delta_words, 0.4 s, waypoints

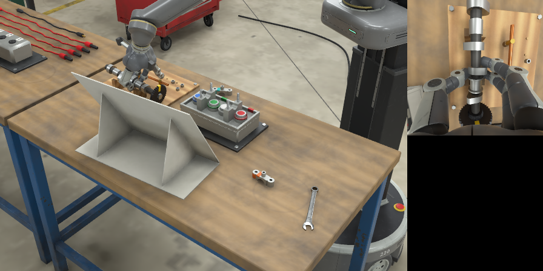R -252 933 1619, -20 94 29, 65 -9 75, 22, tips 0 -23 175, 30 18 176, 0 23 178, -30 103 174. Base. Camera 1803, -1 58 81, 100 1 0

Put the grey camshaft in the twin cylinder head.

R right 1 up 23 near 1 tipaway 0 close 15t500518493i500490496m500484494r500506496 B500500500
